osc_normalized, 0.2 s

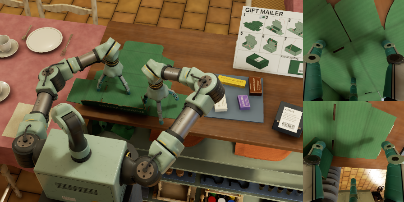R 472 -178 52, 1 -13 -99, -30 -95 12, 142, tips 0 -82 147, 71 41 146, -71 41 147. L 592 67 14, 0 0 -100, 100 5 0, 142, tips 0 82 147, 71 -41 146, -72 -41 146. Base. Camera -640 -411 1555, 60 15 -79, 21 -98 -3

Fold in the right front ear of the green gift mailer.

[0.031, 0.051, -0.012, -0.011, 0.046, 0.232, -1.00, 0.000, 0.000, 0.000, 0.000, 0.000, 0.000, 0.000, 0.000, 0.000, 0.000, 0.000, 0.000, 0.000, 0.000, 0.000, -0.89, 0.000, 0.000, 0.000, -0.001, 0.006, 0.001, 0.006, 0.007, 0.001, 0.000, 0.000, 0.000]
